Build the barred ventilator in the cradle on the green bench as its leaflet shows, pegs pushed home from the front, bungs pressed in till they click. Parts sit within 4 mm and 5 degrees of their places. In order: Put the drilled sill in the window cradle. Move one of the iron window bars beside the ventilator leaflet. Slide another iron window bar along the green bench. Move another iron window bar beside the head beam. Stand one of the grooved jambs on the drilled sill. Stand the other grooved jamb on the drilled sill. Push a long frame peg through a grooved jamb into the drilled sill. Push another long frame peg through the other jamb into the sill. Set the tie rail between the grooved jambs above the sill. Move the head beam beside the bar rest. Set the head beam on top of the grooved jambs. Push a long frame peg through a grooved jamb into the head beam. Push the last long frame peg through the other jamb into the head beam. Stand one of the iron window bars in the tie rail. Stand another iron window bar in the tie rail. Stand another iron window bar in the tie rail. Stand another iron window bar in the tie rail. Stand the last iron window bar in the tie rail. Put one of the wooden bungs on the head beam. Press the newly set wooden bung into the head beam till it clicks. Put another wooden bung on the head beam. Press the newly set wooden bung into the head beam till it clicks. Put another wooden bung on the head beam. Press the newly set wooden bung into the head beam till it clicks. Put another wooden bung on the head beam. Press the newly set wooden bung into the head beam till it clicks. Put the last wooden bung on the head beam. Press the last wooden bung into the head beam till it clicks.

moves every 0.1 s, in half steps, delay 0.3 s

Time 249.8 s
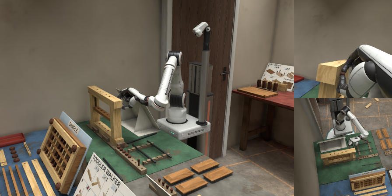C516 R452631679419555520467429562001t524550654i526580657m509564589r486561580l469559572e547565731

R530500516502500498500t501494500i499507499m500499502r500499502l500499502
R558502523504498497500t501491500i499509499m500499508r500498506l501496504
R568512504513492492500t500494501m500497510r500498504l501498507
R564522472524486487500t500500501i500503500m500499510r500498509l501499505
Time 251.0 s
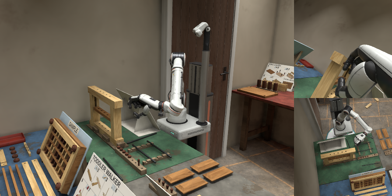C516 R474641661427562528442422523013t524543655i525591656m509562605r486557593l470556582e553567723

R515526429528484481500
R515526429526484481500
R513526429526484483500
R512526433528482483500
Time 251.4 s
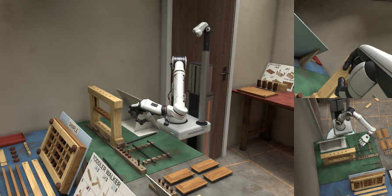C516 R477647647431564534433426503013t524543655i525591656m509562605r486557593l470556584e553571716

R512526433528482483500
R514526433526482483500
R514530433526480483500
R512530435526480483500
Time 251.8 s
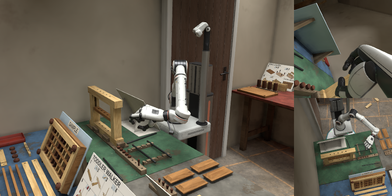C516 R481653632436564542425438479013t524543655i525591656m509562605r486557593l470556584e554577707

R510530435526480483500
R510530435524480483500
R512530437524480483500
R513530439526480481500
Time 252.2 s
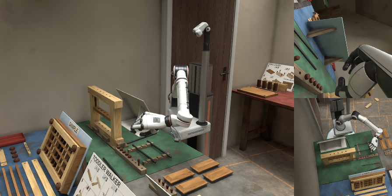C516 R483660618438562548422454458013t524543655i525591656m509562605r486557593l470556584e554584699

R513530441524480481500
R513530441524480483500
R511534447522480483500
R506542454522480485500
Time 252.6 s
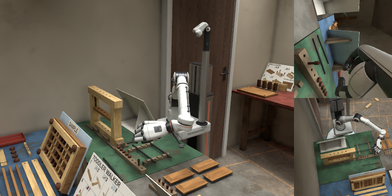C516 R486667604440559553424476440013t524543655i525591656m509562605r486557593l470556584e554593690

R497548477516484488500
R491548495507490493500
R492526503
R498506504498498498500
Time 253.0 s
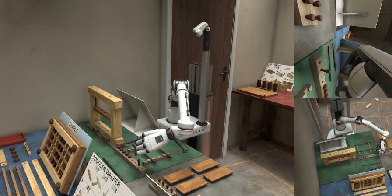C516 R488675593439556556431498428013t524543655i525591656m509562605r486557593l470556585e554604683

hold
R500498502
hold
hold
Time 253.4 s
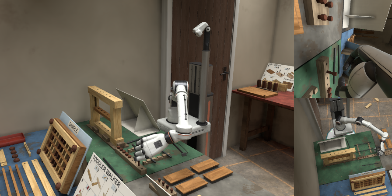C516 R487681593439557556433501426013t524543655i525591656m509562605r486557593l470556585e553606682

R493514507
R486530512
R484534514
R488526513
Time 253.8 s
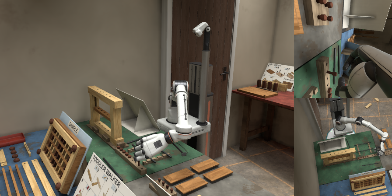C516 R487681593439557555433501426013t524543655i525591656m509562605r486557593l470556585e552606682

R495512507
hold
R500496502498500500500
hold
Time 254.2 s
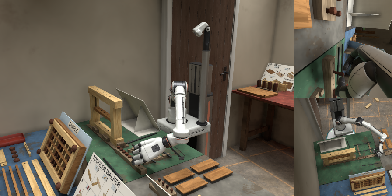C516 R484688595439557556433501426013t524543655i525591656m509562605r486557593l470556585e551606682

hold
Rt500502500i500497500
Rt500505500i500495500
Ri500495500
Ri501495500
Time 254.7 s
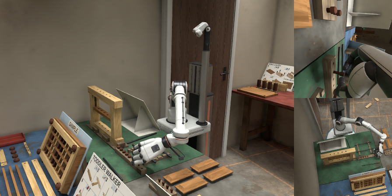C516 R484688595439557555433500426013t524543655i525591656m509562605r486557593l470556585e551606682

Rt500502500i501495500
Rt500502500i501495500
Rt500503500i500495500
Rt500504500i500495500
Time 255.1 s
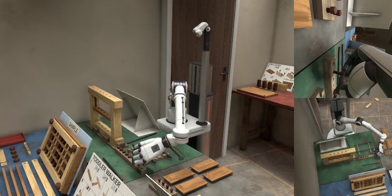C516 R484688595439557555433500426005t525547655i525586657m509562605r486557593l470556585e551606682

Rt500500499i500499499
Rt501503497i501497497m500500498r500500498l500500498
Rt501505497i501495496m500500495r500500496l500500496
Ri501495497r500500496l501501496
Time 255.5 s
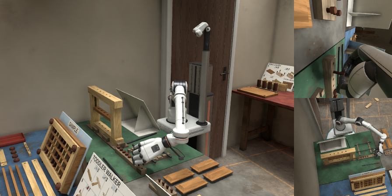C516 R484688595439557555433500426001t524549655i526581657m509562605r486557593l470556585e551606682

R502496502t500506498i501494498m500500495r500500496l501501496
R502486502m500500496r500500496l501501497
R500474502m500500496r500501496l500501497
R500464504i501494497m500500496r499501496l500501497
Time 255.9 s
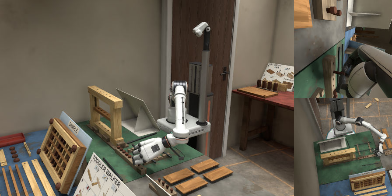C516 R484688595439557555433500426000t525550654i526580656m509562600r486557590l470556581e551606682

R500456504m500500496r499501496l500501497
R499440506m500500496r499501496l500501497
R497424510496504500500m500501496r500501497l500501497
R486414529490512497500
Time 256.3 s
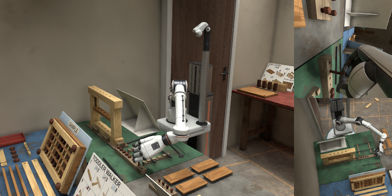C516 R484684595439557555433500426000t525550654i526580656m509562595r486558585l470558577e551604683

R478410548485518494500m500501498r500502498
R472412561481522492500
R469414569479526493500
R471422571477528493500
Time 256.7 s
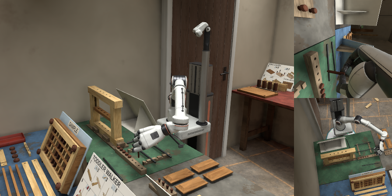C516 R483669598442560555430498428000t524550654i526580656m509563590r486559581l469559573e550597688

R473426573477528493500
R475426575477528493500
R477426576479526493500
R477424576479526493500
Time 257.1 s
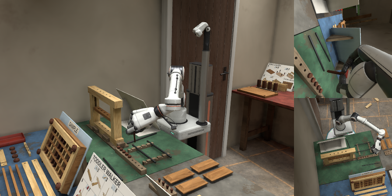C516 R477651611455572553419491443000t524550654i526580656m509564589r486560580l469559572e548583700

R476424580476528495500
R476424584474528495500
R476428584476526495500
R473432587476524495500
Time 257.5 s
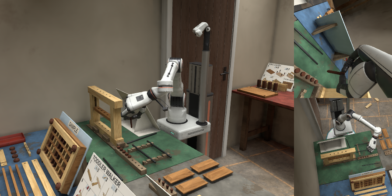C516 R472636627469583546409487461000t524550654i526580656m509564589r486560580l469559572e546572714

R473440591476524495500
R472446595476524495500
R472452599476524495500
R474460602476524495500
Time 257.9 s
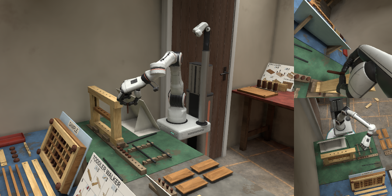C516 R467621644480592533403485483000t524550654i526580656m509564589r486560580l469559572e547564731

R473466607476526497500
R473474607476526497500
R473482607476526497500
R473492607478526497500
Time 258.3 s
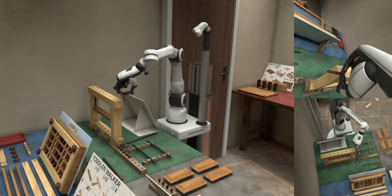C516 R462611665488598517401488503000t524550654i526580656m509564589r486560580l469559572e551560749

R473498607480526498500
R471504607480526500500
R469510605480526500500
R467516603482528500500
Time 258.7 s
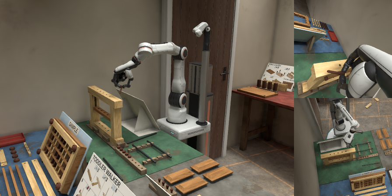C516 R456607687493600500403493524000t524550654i526580656m509564589r486560580l469559572e560559763

R465520603484528500500
R465524603484528500500
R464530600482528500500
R464534596482528502500
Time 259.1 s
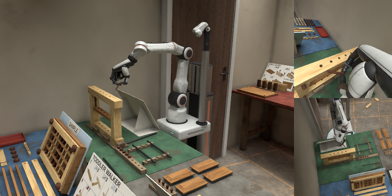C516 R450610709493598484410501544000t524550654i526580656m509564589r486560580l469559572e570560769

R462536594481528504500
R461540592481528504500
R459544592481528506500
R457546585479528508500
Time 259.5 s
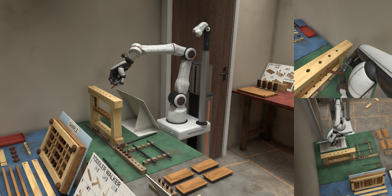C516 R442616730489595470421510560000t524550654i526580656m509564589r486560580l469559572e576561766

R458544578479528509500
R453544573481528510500
R448538560483526510500
R448530534487520508500
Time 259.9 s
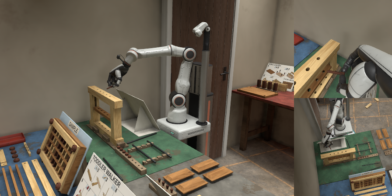C516 R433624749479588458434519572000t524550654i526580656m509564589r486560580l469559572e575561761

R454518511493514505500
R472508499
hold
hold
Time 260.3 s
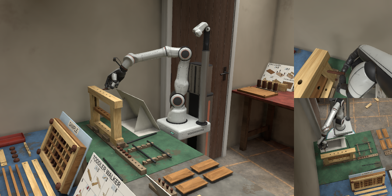C516 R421632760466580450446527580000t524550654i526580656m509564589r486560580l469559572e567560759

hold
R500500500500500502500
R500500500500502502500
R498498498500504500500
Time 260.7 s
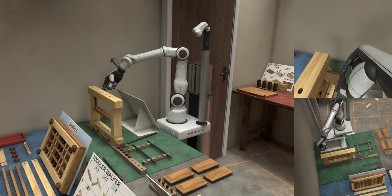C516 R418633760464579451448527581000t524550654i526580656m509564589r486560580l469559572e564559759

R498498496502508498500
R497500496502510498500
R497498496500510498500
R495498495
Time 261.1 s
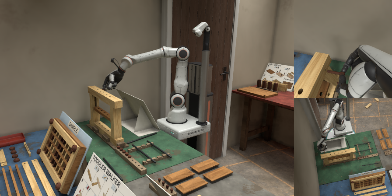C516 R418633760463579451449526582000t524550654i526580656m509564589r486560580l469559572e564559760

R493498495
R491500495
R491500495t501505499i501493496r499501499
R493500493
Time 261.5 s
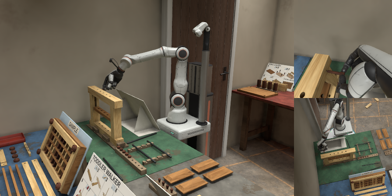C516 R416633759461580454454526585000t524550654i526580656m509564589r486560580l469559572e563559760

R493498493
R493498495
R493500495
R495500495
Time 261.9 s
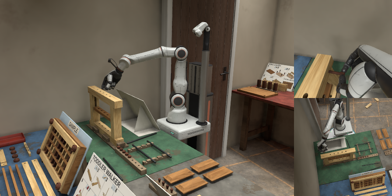C516 R414633758461580454454526585000t524550654i526579656m509564589r485561579l469559572e561559760

hold
hold
hold
hold
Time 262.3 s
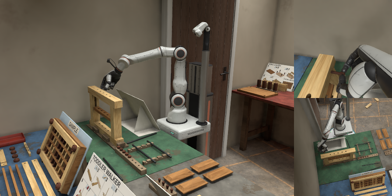C516 R413633757461580454454526585000t524550654i526579656m509564589r485561579l469559572e559559760

hold
R502500500
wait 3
R500500498
R497500496
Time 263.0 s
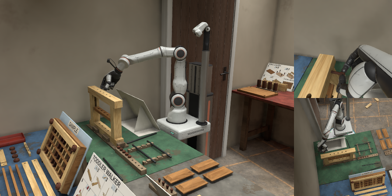C516 R413633757461580454454526585000t524550654i526579656m509564589r485561579l469559572e559559760

R493498495
R491498495
R493498495
R493500495
R493500495
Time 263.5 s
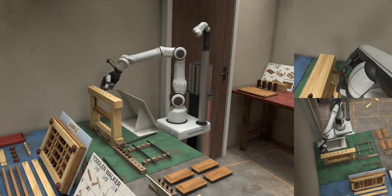C516 R412633756461580454454526585000t525550654i526579656m509564589r485561579l469559572e558559760

R493500495
R493498495
R493498495
R493498493
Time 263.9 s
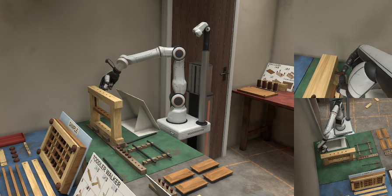C516 R410633755461580454454526585000t525550654i526579656m509564589r485561579l469559572e556559760

R493498493
R491498495
R493500495
R493500495
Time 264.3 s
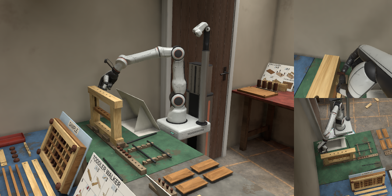C516 R408633754461580454454526585000t525550654i526579656m509564589r485561579l469559572e554559760

R493498495
R494498497
hold
hold
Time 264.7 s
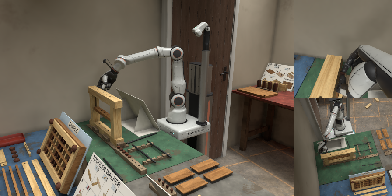C516 R406633753461580454454526585000t524550654i526579656m509564589r485561579l469559572e552559760

hold
R498500498t501504499i501495498
Rt500501499i500498499
Rt500499500i500501500
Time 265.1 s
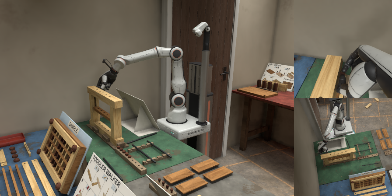C516 R405633752461580454454526585000t524550654i526579656m509564589r485561579l469559572e552559760

Rt500499500
Rt500498500i500502499
R504498502t501497500i500502499
R526494515504498502500t500495501i499504500
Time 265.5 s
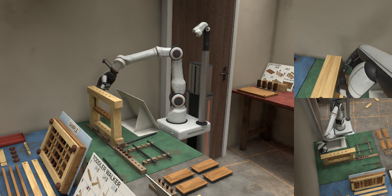C516 R405633752461580454454526585002t524549654i526580656m509564589r485561579l469559572e551559760

R549484528507496505500
R548468520515490512500t500499500i500503500m500499503r500499502l500499502
R528458501522486517500t501501500m500499508r500498506l501497504
R512456483524482517500i500501501m500499508r501498505l501497508
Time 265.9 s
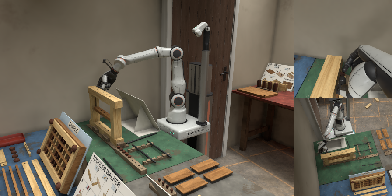C516 R407633753461580455454525585006t524546654i526583656m509564589r485561579l469559572e554559760

R505456474524480519500t500501500m499500509r501498508l500499504
R502456466524478519500m499500508r500499506l501500502
R501460462520478519500m500500503r500499506l501500502
R499464456518476520500m500500503
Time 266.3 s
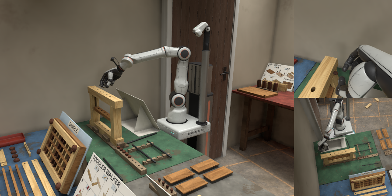C516 R414625755456581462443507582008t525545655i525586656m509562596r486558584l469556577e567560761

R500468450518474520500r500500503l500500502
R503472446516474518500m500500503l500500503
R505476442514472516500
R507482440512470516500
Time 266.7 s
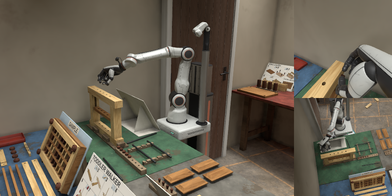C516 R413615745450580468429482568008t524546655i525587657m509562603r486557592l470556581e574561763

R508486436512468516500l501499501
R510492435510468515500
R512494433510470515500
R514494431510468515500
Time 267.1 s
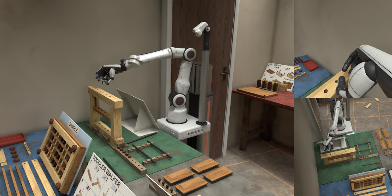C516 R414610734447578467420468551007t524546655i525587657m509562605r486557594l469556584e576561764

R516496431508466515500
R516496433508468515500
R516500433508470515500
R518500432506468515500
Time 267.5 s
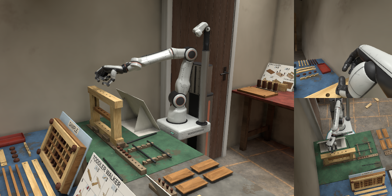C516 R416609719447576462415455527007t524546655i525587657m509562605r486557594l470555584e577562765

R518498432506468517500
R518494434508468517500
R518494434508468517500
R520494434506468517500
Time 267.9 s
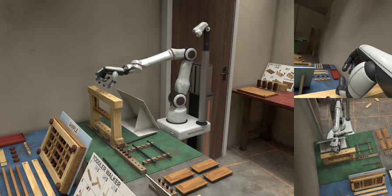C516 R421608702449572454418442500007t524546655i525587657m509562605r486557594l470555584e576561766

R520492434506468517500
R518490436506468517500
R518488436506468517500
R518490438508468517500
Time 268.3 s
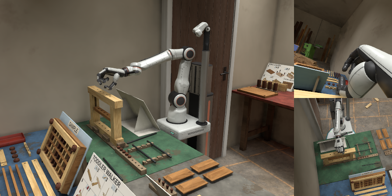C516 R425606686451569447429433478007t524546655i525587657m509562605r486557594l470555584e571560765

R515490439508468517500
R515494439508468515500
R517496440506468515500
R519498442506468515500
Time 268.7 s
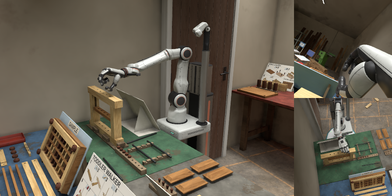C516 R429604674455567441444428460007t524546655i525587657m509562605r486557594l470555584e566560763

R519500446508470515500
R510500467505480509500
hold
R500496502498498500500
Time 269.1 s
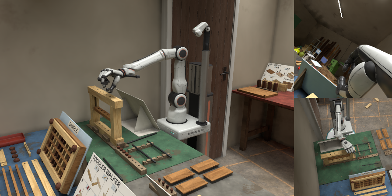C516 R434604660462567436464426443007t524546655i525587657m509562605r486557594l470555584e558559760

hold
R500500500500498500500
R508504481503488504500
R517506460509476511500
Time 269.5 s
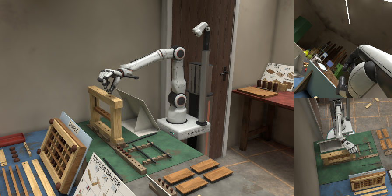C516 R435604655465567435473426438007t524546655i525587657m509562605r486557594l470555584e554559759

R524510451512470514500
R526514453512468514500
R527518457513468512500
R529520459513468512500
